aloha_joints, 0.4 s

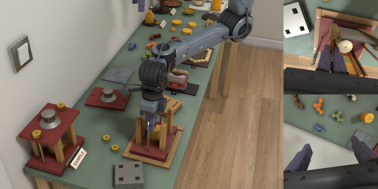R joints -35 -1 10 136 24 -102 -31, 218 -326 267, 0 0 -100, 0 100 0, 94. L joints -5 -4 12 91 36 -84 96, 373 341 125, 1 0 -100, -59 -80 -1, 10. Torso joints 787. Base. Camera 639 1112 869, -23 -76 -60, -96 29 0
[-0.079, -0.075, 0.206, 1.596, 0.620, -1.474, 1.675, 0.11, -0.608, -0.011, 0.166, 2.370, 0.415, -1.784, -0.549, 1.00, 0.787, 0.000, 0.000, 0.000]

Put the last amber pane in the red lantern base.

[-0.086, -0.061, 0.189, 1.618, 0.631, -1.496, 1.681, 0.11, -0.608, -0.011, 0.166, 2.369, 0.415, -1.784, -0.549, 1.00, 0.788, 0.000, 0.000, 0.000]
